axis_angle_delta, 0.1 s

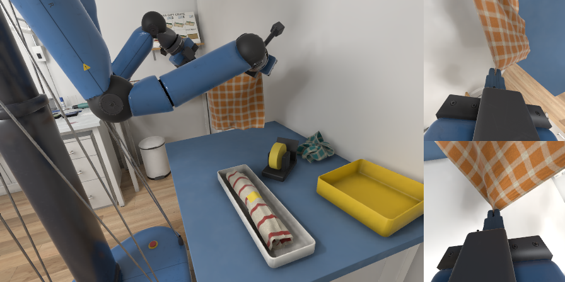R 610 -8 308, 54 80 -26, -67 60 44, 2. L 435 137 296, 65 22 -73, -69 -23 -68, 2. Base. Camera 275 -688 397, 18 89 -42, 97 -24 -10

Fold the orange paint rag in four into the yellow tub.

right position: -0.9 -1.1 -0.4; rotation: -0.29 -0.58 0.76 4.6; gripper: 0.0
left position: 0.8 1.4 -0.2; rotation: 0.11 0.22 -0.97 2.1; gripper: 0.0
